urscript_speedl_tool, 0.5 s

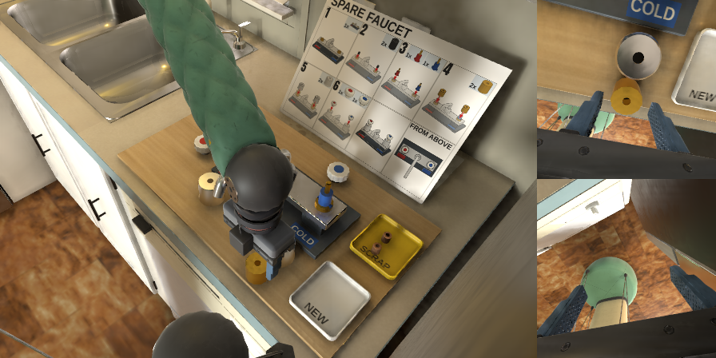R -50 594 112, 0 100 0, 53 0 -85, 110. L 0 596 339, 0 100 0, 70 0 -72, 60. Base. Camera 1575, 2 75 66, 100 -3 0

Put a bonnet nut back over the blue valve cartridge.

speedl(in_tool([0.000, 0.000, 0.000, 0.00, 0.00, 0.00]), a=5) # right
rq_move(0) # right
speedl(in_tool([0.001, 0.000, 0.055, 0.00, 0.00, 0.00]), a=5) # left
rq_move(115) # left
set_base([0.000, 0.000, 0.000])
